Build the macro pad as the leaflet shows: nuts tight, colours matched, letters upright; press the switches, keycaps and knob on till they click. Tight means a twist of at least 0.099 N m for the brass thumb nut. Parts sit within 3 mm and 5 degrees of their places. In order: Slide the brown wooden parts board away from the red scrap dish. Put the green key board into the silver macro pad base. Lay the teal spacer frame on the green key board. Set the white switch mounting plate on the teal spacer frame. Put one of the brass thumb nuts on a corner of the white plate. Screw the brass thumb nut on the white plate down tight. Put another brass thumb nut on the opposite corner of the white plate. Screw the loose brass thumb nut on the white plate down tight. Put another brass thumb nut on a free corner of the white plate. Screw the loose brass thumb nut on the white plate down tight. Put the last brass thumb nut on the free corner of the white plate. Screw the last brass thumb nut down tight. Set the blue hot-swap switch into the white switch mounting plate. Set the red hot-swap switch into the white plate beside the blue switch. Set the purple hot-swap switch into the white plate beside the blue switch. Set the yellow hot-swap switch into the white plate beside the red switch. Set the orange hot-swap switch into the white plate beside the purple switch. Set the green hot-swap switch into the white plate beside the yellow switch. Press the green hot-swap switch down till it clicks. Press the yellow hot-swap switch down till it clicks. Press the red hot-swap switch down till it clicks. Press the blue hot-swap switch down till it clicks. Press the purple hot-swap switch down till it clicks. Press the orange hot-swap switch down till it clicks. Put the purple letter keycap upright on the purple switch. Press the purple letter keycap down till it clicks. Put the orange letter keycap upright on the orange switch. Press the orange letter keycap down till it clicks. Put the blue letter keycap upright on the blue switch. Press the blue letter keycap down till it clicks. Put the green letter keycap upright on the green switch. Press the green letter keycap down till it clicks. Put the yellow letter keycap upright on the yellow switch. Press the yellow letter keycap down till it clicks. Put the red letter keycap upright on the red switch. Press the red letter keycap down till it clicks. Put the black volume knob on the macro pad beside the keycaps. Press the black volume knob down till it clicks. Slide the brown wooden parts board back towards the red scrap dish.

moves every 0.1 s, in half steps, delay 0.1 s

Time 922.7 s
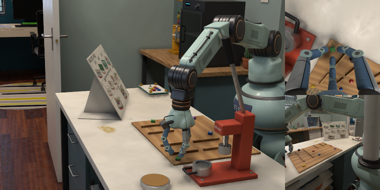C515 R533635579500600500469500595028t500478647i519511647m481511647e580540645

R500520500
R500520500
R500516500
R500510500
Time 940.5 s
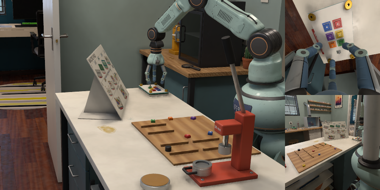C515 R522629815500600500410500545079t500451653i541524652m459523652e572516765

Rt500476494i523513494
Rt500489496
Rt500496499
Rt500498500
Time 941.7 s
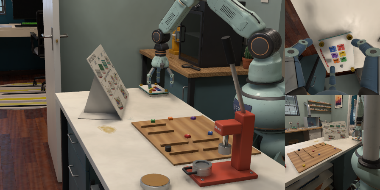C515 R528630795500600500411500546109t500435647i553530646m447531646e573506756

R536500381500504500500t500507500i489494500m511494500
R534502384t500508500i489494499m511494500
R534502384498504499500t500509500i489494495m511494496
R533502386t500509500i490494491m510494492
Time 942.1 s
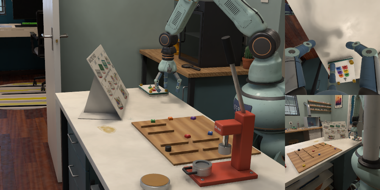C515 R535630768500600501412499548083t500444647i540523646m460524646e575496742

R533502386498504499500t500509500i489493488m511493487
R535502382t500510498i490494491m510494490
R534502384497504501500t500512493i491495495m509495494
R534502384497504501500t500512489i492496498m508495498
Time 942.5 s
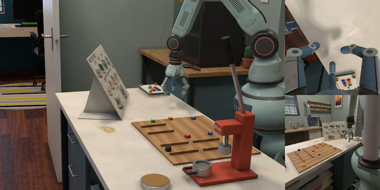C515 R543630743500600501413499550054t500456646i526515634m473515634e578490729

R533500386498504499500t500512488m505497499
R533500386t500510492m504498499
R533502383498502499500t500508496m502499500
R531502389498504499500t500506499
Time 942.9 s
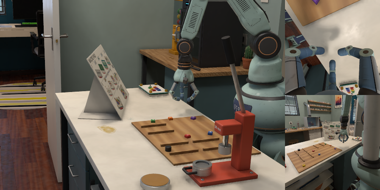C515 R550631718500600501415499552035t500471633i520512633m480512632e581487715

R528502401t500505500
R525500414t500495501i497498498m503498498
R518500431t500502500i500499500m500500499
R513502447t500503500m499500500
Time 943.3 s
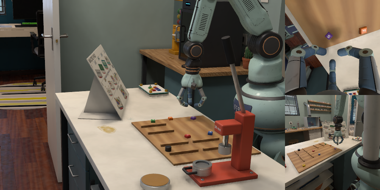C515 R556631697500600501416500554031t500473633i519511632m482511632e584486704

R509502460i501501501m499501501
R506500475
hold
R500500500500502500500
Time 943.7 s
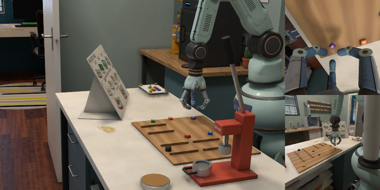C515 R558631690500600500416500554029t500478633i519511632m481511632e585486699

hold
hold
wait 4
R500502500
R500514500
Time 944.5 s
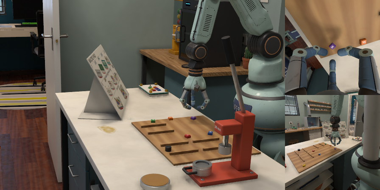C515 R558631690500600500416500555029t500478633i519511632m481511632e585486699

R500524500
R500526500
R500520500
R501510498
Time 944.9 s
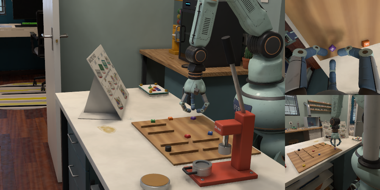C515 R558635690500600500416500555029t500478633i519511632m481511632e581489698

hold
R500500500
hold
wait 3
R500512500
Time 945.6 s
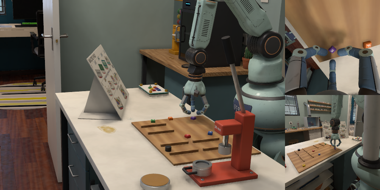C515 R558637690500600500416500555029t500478633i519511632m481511632e580490697

R500524500499498502500
R500526500
R500522500
R500516500
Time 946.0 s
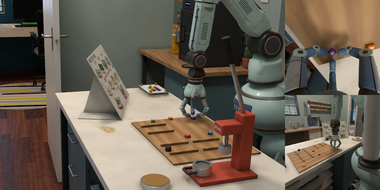C515 R558641690500600500416500554029t500478633i519511632m481511632e577493696

R500510500
hold
hold
Rt500505500i496497500m504497500
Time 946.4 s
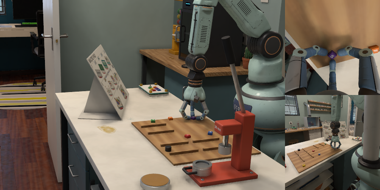C515 R558643690499600500416500554029t500478633i519511632m481511632e575495695

hold
Ri496497500m504497500
Rt500504500i496498500m504498500
Ri496498500m502499500
